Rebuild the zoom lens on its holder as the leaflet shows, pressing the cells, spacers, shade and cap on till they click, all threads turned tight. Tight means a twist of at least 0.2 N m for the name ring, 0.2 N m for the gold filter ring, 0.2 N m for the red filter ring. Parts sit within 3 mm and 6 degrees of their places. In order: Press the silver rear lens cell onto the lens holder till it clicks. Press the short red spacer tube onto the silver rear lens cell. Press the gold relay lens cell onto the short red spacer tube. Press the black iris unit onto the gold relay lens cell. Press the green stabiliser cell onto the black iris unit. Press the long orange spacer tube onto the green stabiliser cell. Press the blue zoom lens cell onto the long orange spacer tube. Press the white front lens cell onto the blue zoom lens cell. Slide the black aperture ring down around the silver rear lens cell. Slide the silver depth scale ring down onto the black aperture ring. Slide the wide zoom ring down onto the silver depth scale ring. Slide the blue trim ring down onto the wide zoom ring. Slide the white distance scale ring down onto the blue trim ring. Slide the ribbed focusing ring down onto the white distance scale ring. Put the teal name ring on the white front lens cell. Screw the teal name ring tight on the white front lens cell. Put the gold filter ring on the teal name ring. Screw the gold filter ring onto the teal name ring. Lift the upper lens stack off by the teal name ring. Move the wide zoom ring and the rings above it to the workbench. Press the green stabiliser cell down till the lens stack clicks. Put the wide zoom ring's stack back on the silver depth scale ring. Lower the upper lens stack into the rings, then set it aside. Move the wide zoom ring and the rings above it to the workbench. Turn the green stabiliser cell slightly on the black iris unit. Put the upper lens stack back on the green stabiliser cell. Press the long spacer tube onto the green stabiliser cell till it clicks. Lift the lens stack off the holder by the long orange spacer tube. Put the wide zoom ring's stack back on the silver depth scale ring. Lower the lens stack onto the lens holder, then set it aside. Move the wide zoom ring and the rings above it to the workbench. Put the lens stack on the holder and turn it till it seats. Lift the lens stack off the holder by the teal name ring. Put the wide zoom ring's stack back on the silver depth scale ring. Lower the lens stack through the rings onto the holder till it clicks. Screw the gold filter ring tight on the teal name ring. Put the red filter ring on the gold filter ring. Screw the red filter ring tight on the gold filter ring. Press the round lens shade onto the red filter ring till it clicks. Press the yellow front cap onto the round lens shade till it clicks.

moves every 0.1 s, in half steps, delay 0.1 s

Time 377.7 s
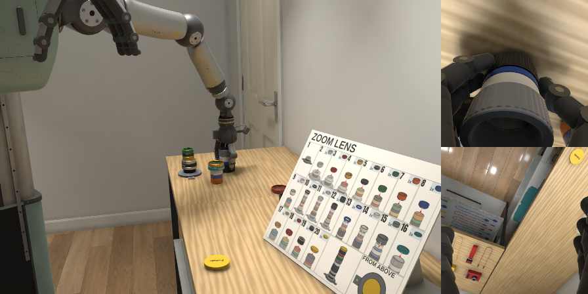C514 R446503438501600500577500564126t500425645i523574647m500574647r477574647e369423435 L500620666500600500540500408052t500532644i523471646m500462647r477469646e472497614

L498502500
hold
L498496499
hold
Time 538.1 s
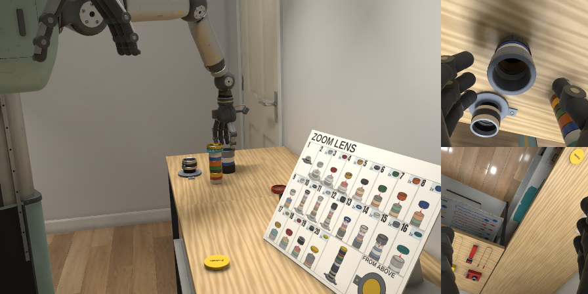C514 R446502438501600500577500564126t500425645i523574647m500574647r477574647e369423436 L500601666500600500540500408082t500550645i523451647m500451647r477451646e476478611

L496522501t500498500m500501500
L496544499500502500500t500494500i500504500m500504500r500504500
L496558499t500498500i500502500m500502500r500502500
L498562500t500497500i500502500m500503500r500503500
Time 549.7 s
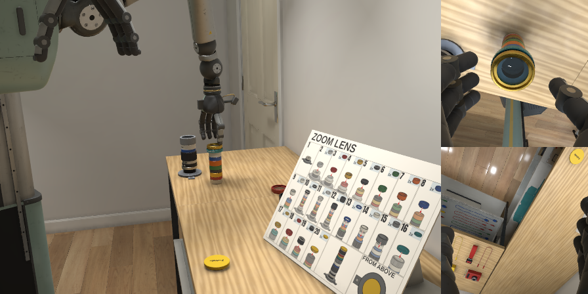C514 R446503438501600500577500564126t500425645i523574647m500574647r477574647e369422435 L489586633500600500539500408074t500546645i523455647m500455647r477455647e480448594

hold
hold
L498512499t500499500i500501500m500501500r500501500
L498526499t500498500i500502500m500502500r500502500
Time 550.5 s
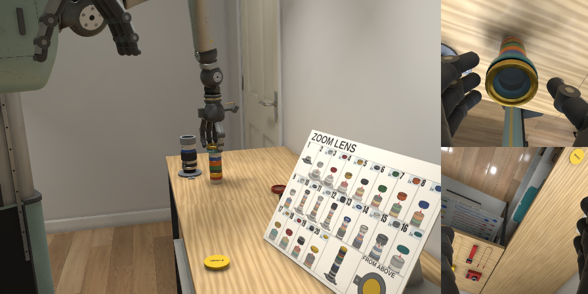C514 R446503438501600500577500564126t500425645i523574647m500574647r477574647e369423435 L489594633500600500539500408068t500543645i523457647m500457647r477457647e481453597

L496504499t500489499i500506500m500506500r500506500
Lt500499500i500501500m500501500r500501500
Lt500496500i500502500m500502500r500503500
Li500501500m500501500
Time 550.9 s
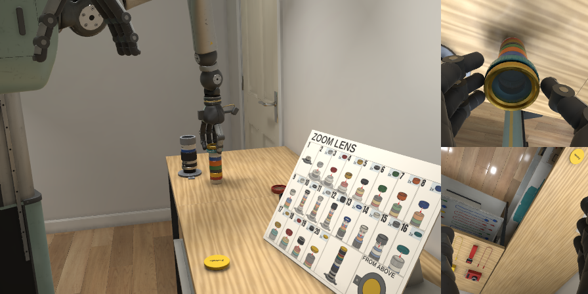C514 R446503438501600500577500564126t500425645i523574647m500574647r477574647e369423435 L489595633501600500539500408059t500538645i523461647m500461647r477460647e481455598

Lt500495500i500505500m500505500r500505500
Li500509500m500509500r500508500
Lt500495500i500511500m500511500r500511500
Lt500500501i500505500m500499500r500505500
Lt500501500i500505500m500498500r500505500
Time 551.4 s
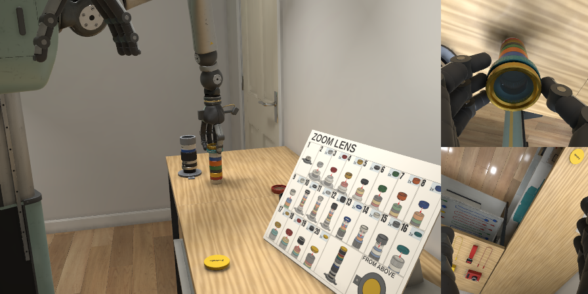C514 R446503438501600500577500564126t500425645i523574647m500574647r477574647e369423435 L489595633501600500539500408052t500535645i523469647m500465647r477469647e481455598

Lt500494499i500502499m500504499r500502499
Lt500483496i500507498m500511498r500507498
Lt500474492i500512497m500516497r500512497
Lt500472491i500513497m500518497r500513497
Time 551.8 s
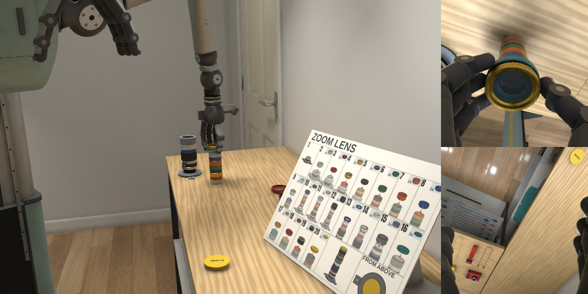C514 R446503438501600500577500564126t500425645i523574647m500574647r477574647e369423435 L489595633500600500539500408051t500533645i523472646m500464647r477472646e481455598

Lt500473491i500515497m500520497r500514497
Lm500520496
Li500513497
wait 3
L498490499
L498482499t500475492i500512497m500519496r500513497
L496464501
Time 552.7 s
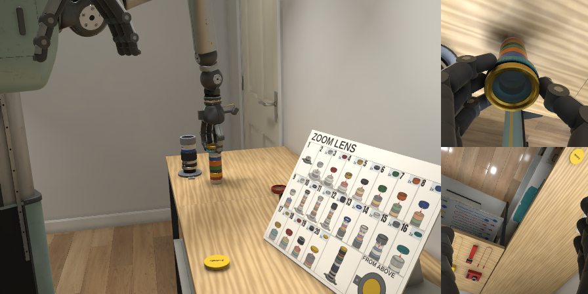C514 R446503438500600500577500564126t500425645i523574647m500574647r477574647e369423435 L489595633500600500539500408049t500532644i523473646m500465647r477473646e481454597

L496446501
L495426503
L489414507
L484408512
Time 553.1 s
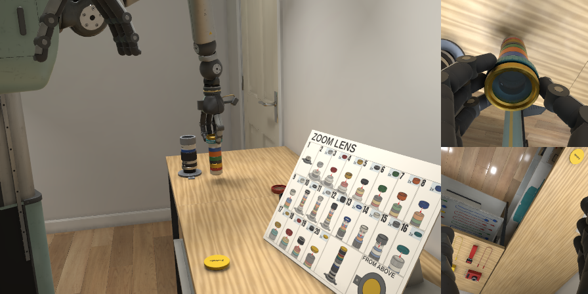C514 R446503438500600500577500564126t500425645i523574647m500574647r477574647e369422435 L489584633501600500539500408049t500532644i523473646m500465647r477473646e480446593

L480408519
L472414529
L464422539
L455434552498500500500
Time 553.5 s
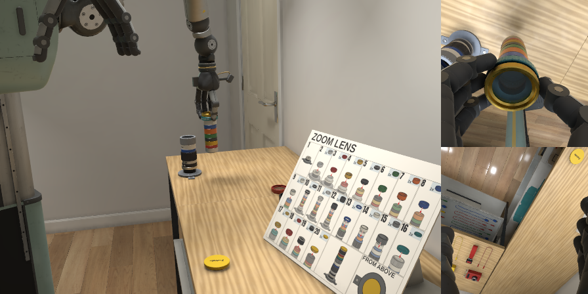C514 R446503438500600500577500564126t500425645i523574647m500574647r477574647e369422435 L485565637501600500539500408049t500532644i523473646m500465647r477473646e476435587

L448448560
L443466563
L442480565
L444494559
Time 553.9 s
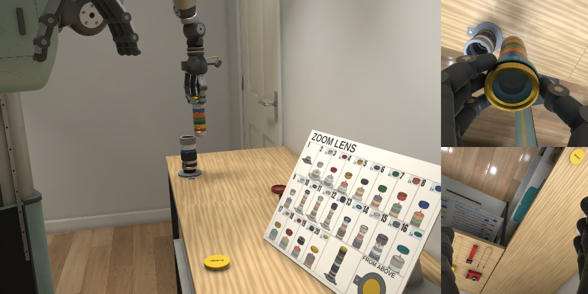C514 R446502438501600500577500564126t500425645i523574647m500574647r477574647e369423435 L475554650500600500539499408049t500532644i523473646m500465647r477473646e472432591

L450502551
L463506535
L478506522
L488504511
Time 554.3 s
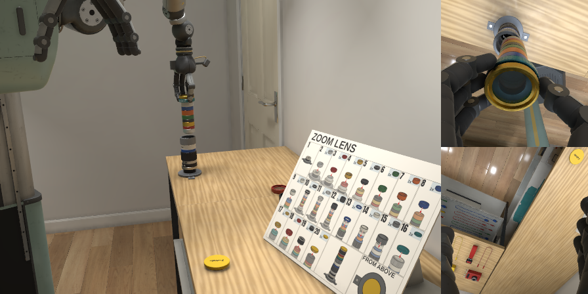C514 R446502438501600500577500564126t500425645i523574647m500574647r477574647e369423435 L465555661500600499539499408049t500532644i523473646m500465647r477473646e469437600

L493502504
L494500501
hold
hold
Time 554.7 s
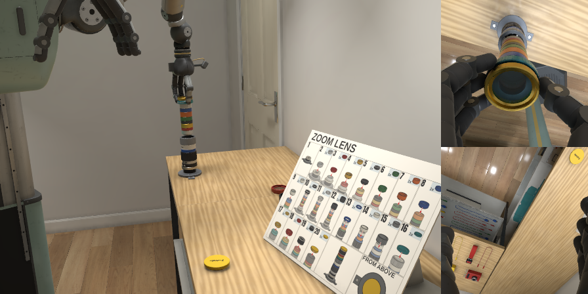C514 R446503438500600500577500564126t500425645i523574647m500574647r477574647e369423435 L464557662500600499539499408049t500532644i523473646m500465647r477473646e469438602

hold
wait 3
L496498499
L496502501
L496506501
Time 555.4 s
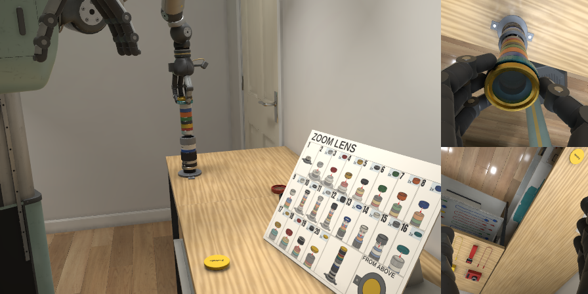C514 R446503438501600500577500564126t500425645i523574647m500574647r477574647e369423435 L464557662500600500539500408049t500532644i523473646m500465647r477473646e469438602

L496506501
L498506499
L498506499
L496506499
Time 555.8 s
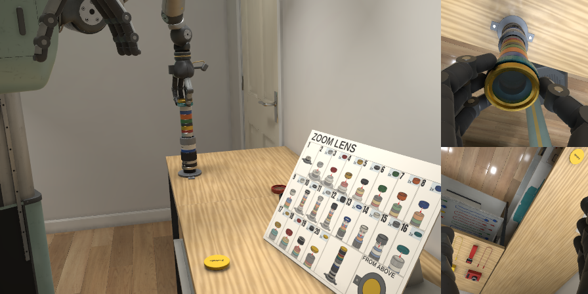C514 R446502438501600500577500564126t500425645i523574647m500574647r477574647e369423435 L464559663500600500539499408049t500532644i523473646m500465647r477473646e469440602

L496506501
L496506501
L496506501
L496506501
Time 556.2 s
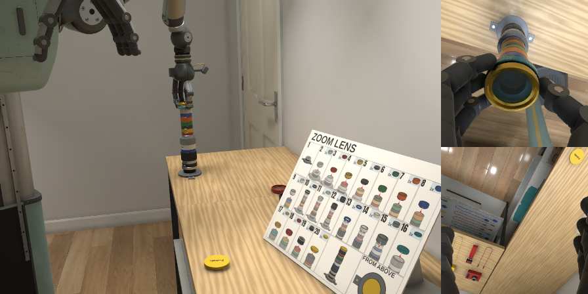C514 R446503438501600500577500564126t500425645i523574647m500574647r477574647e369423435 L464562663500600500539499408049t500532644i523473646m500465647r477473646e470441603

L496506499
L496506499
L496506499
hold
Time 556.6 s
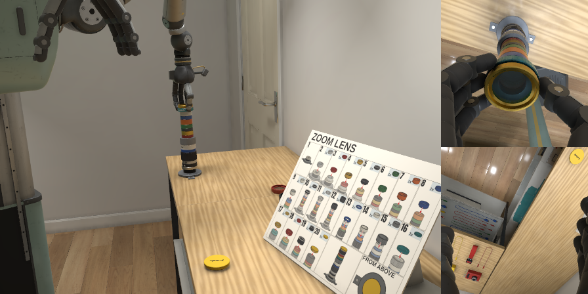C514 R446503438501600500577500564126t500425645i523574647m500574647r477574647e369423435 L464564663500600500539499408049t500532644i523473646m500465647r477473646e470443604

L498498500
hold
L496496499
hold
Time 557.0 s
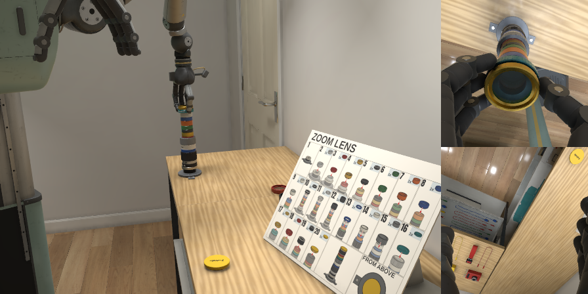C514 R446503438501600500577500564126t500425645i523574647m500574647r477574647e369423435 L464565663500600500539499408049t500532644i523473646m500465647r477473646e470443604

L496498499
L496502501
L496506501
L498506500
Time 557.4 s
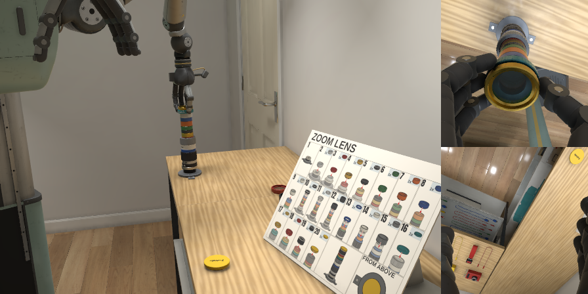C514 R446503438501600500577500564126t500425645i523574647m500574647r477574647e369423435 L464565662500600500539499408049t500532644i523473646m500465647r477473646e470444605

L498508500
L496508499
L496506499
L496506501
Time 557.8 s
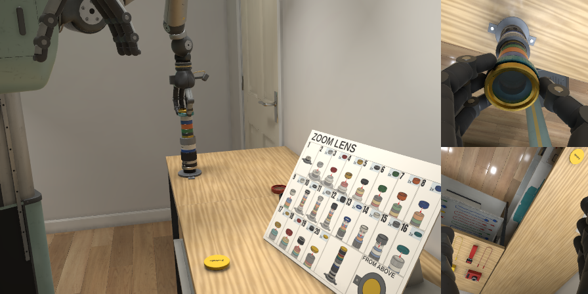C514 R446503438501600500577500564126t500425645i523574647m500574647r477574647e369423435 L464568663500600499539499408049t500532644i523473646m500465647r477473646e471445606

L496506501
L496506501
L496508501
L496508499
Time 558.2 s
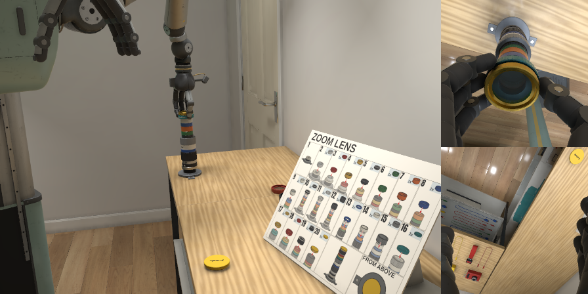C514 R446503438501600500577500564126t500425645i523574647m500574647r477574647e369423435 L464570663500600499539499408049t500532644i523473646m500465647r477473646e471447606

L498506499
L498506500
L496506501
L496506499t500476493r500513496
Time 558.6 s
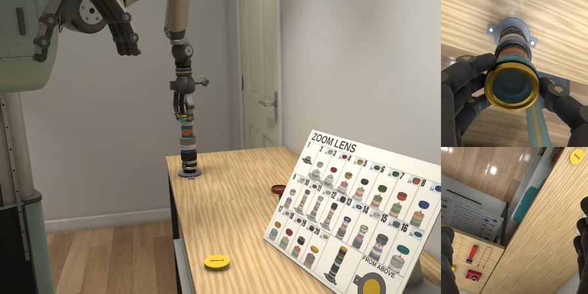C514 R446503438501600500577500564126t500425645i523574647m500574647r477574647e369423435 L464573663500600500539499408049t500532644i523473646m500465647r477473646e471449607

L496504499
hold
hold
hold
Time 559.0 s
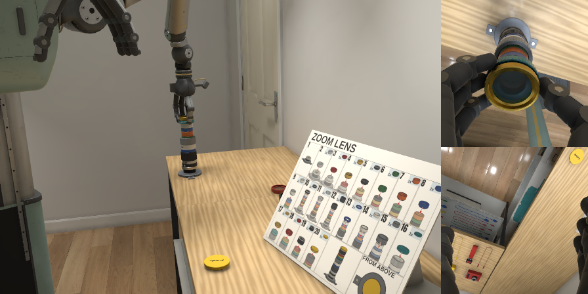C514 R446503438501600500577500564126t500425645i523574647m500574647r477574647e369423435 L464575663500600499539499408049t500532645i523473646m500465647r477473646e471450608

L496498501
L496502501
L496506501
L498506500
L498506500
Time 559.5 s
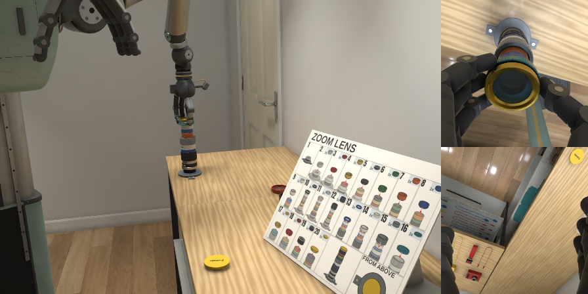C514 R446503438501600500577500564126t500425645i523574647m500574647r477574647e369423435 L464576663500600499539499408049t500532645i523474646m500465647r477473646e471451608

L496506499
L496506499
L496506501
L496506501
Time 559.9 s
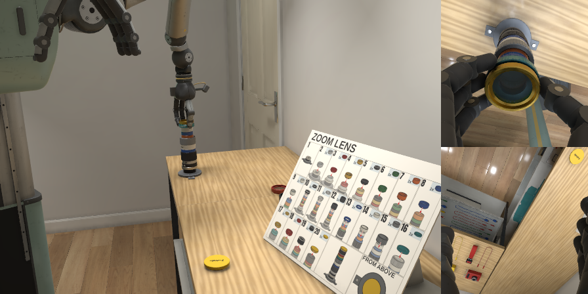C514 R446503438501600500577500564126t500425645i523574647m500574647r477574647e369423435 L464579663500600499539499408049t500532645i523474646m500465647r477473646e472453609

L496506501
L498506499
L498506499
L496506499
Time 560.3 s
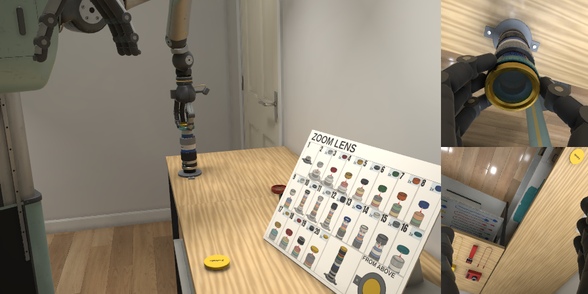C514 R446503438501600500577500564126t500425645i523574647m500574647r477574647e369423435 L464581663500600499539499408049t500532645i523474646m500465647r477473646e472455609

L496506501
L496506501
L496494499
hold
